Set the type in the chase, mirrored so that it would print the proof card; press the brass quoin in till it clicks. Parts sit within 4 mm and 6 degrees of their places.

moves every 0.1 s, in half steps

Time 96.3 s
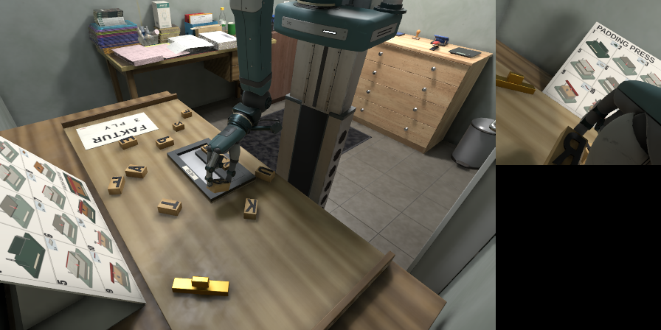C538 R485611379491591460431465436030t515516624i515576625m506545564e503486414

R477510572533514477500
R484506548524510483500
R490504525514506490500
R494502508505502496500
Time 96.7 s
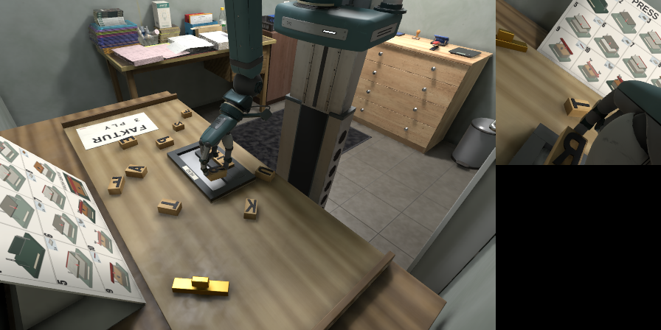C538 R483613390500597477423486437030t515516624i515576625m506545564e499478420

hold
hold
hold
hold
R498514499503500499500
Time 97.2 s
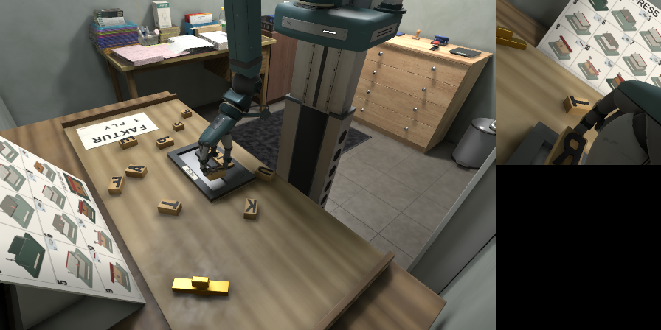C538 R482613391501598478423487437030t515516624i515576625m506545564e499478420

R497526498504500498500
R497526498
R499520502
R504510505
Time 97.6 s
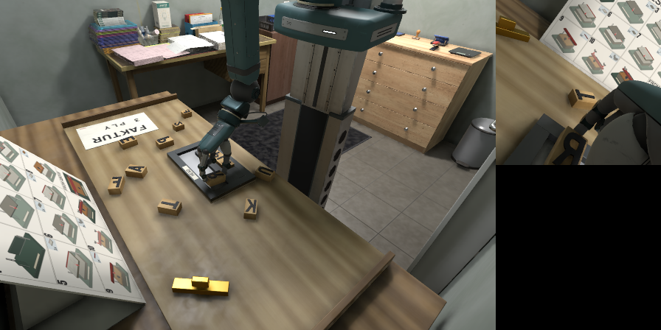C538 R482618390502598480423489437030t515516624i515576625m506545564e498482419

R505504506
R505502503501500498500
R502502501502500497500
R498504499507500493500
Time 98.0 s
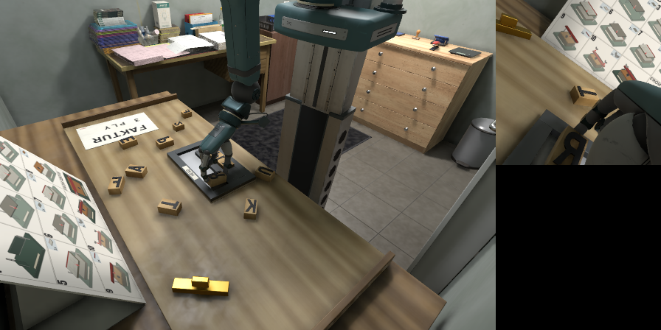C538 R482619391503598480423489437030t515516624i515577625m506545564e498482419

R498506496512500489500
R496508495512500489500
R496508495510500492500
R500504493506500495500
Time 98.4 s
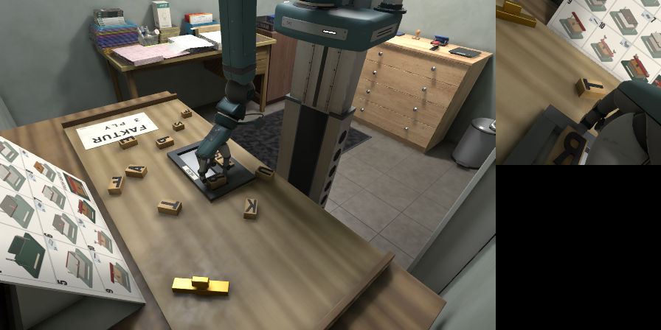C538 R482621390510599489422501437030t515516624i515577625m506545564e499481419

R504500491
R506498492498500499500
R506500492
R503504495
